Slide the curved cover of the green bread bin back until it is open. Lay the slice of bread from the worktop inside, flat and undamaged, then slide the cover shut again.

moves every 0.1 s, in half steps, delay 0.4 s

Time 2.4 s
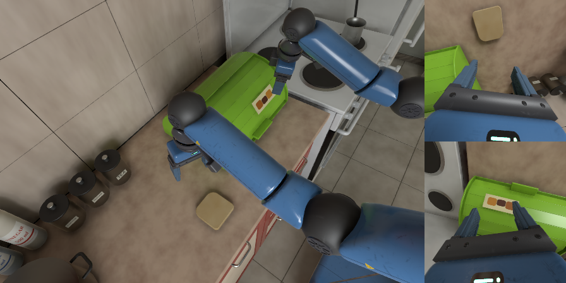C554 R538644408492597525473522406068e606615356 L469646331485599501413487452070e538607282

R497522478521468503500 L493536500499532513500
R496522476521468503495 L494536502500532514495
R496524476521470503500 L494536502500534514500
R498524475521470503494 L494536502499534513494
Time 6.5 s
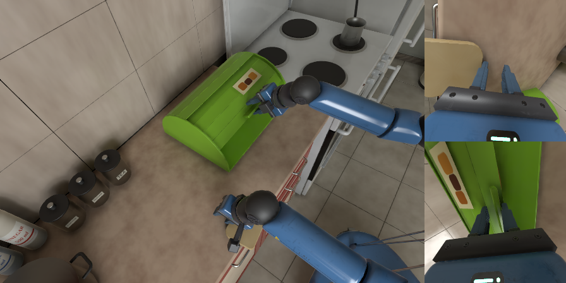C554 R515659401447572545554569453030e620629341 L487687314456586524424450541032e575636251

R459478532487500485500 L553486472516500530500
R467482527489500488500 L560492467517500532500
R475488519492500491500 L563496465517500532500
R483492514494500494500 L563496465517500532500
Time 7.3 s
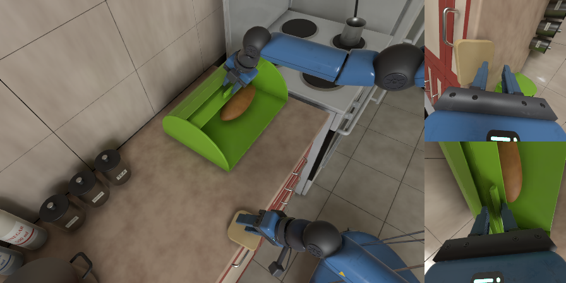C554 R498649415467590529568544441030e589595360 L504679305429560537447420528032e600638230

L516522492511500519500
L513526494511500519500
L508532497509500518500
L503534498509500518500
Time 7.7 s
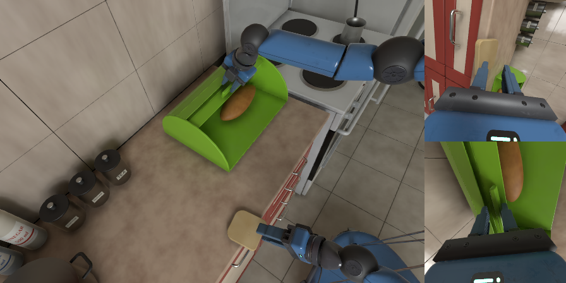C554 R497648415467590529568543441029e587591361 L515679299419541543464409519032e611633215

L502532499509500518500
L503528498507500514500
L503516501507500510500
L501506502
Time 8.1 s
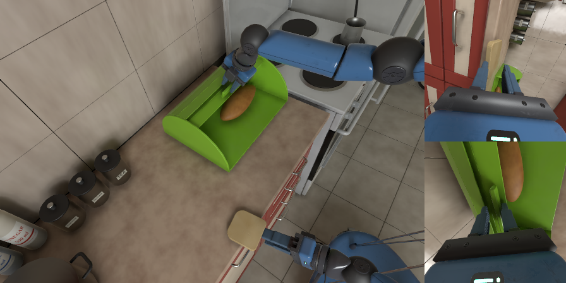C554 R497648415467590529568543441029e587592361 L517686298415526545477403512032e609633214

hold
hold
hold
hold
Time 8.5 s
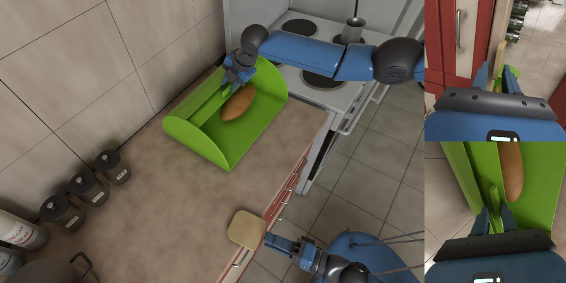C554 R497648415467590529568543441029e587592361 L518691298413516546486401507032e606635217

L489500505500500500497
L478498510500500500496
L473498513
L474500515
L477498513500500500497
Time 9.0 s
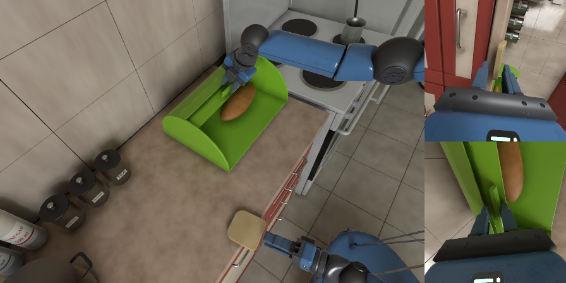C554 R497648415467590529568543441029e587592361 L517691298413515546486401507032e606635217

L481498508
L489496505500500500497
L497494502
L502494499500500500497
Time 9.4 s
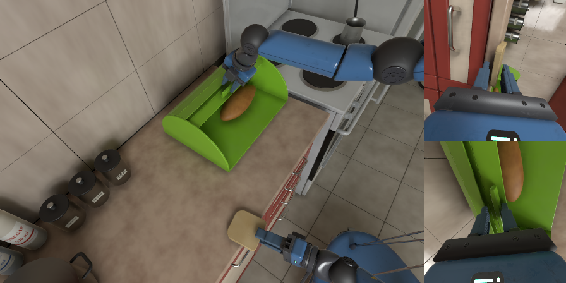C554 R497648415467590529568543441029e587592361 L512691301413515546486401507028e604636222

L502498499
hold
L500498500500500500497
L500498500
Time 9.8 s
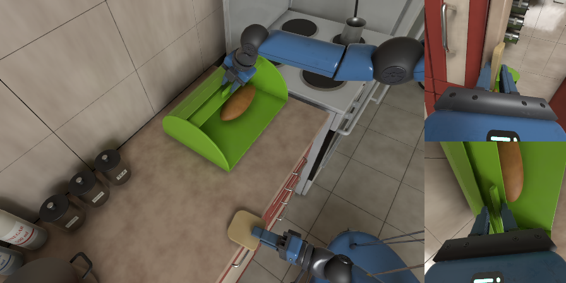C554 R497648415467590529568543441029e587592361 L510690302413515546486401507019e603637224

L500500500500500500497
hold
L500500500500500500497
hold
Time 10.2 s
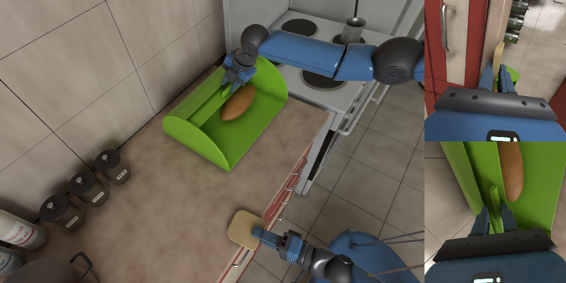C554 R497648415467590529568543441029e587592361 L510690302413515547486401507016e604637223

L500496500
L498482504
L496464508
L494448513
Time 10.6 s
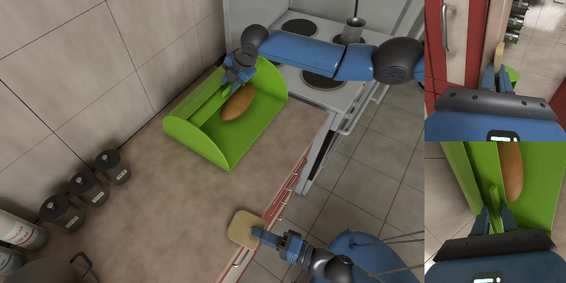C554 R497648415467590529568543441029e587592361 L510690302413515547486401507011e604637224

L491438516
L492442513
L492452510
L497472507
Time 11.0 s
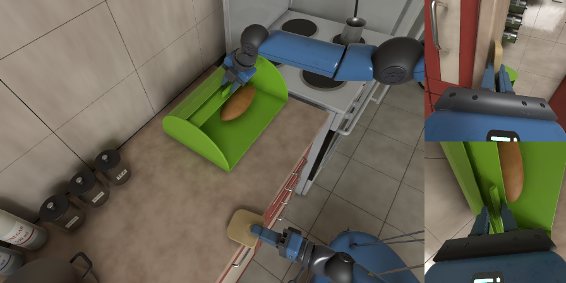C554 R497648415467590529568543441029e587592361 L509684303413515546486401507011e604636223

hold
hold
hold
hold
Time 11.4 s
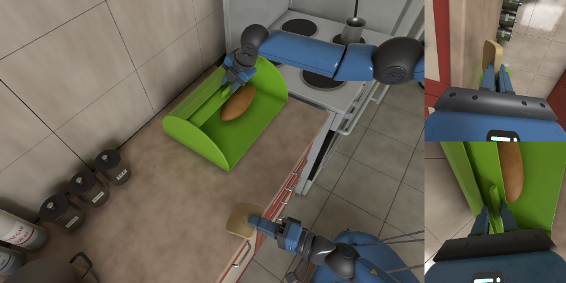C554 R497648415467590529568543441029e587592361 L507674306413516547486401507011e606636221

hold
L506496523500502500500
L513494549499506498500
L520494573499508498500
L525492587499508498500
L529490596498510497500
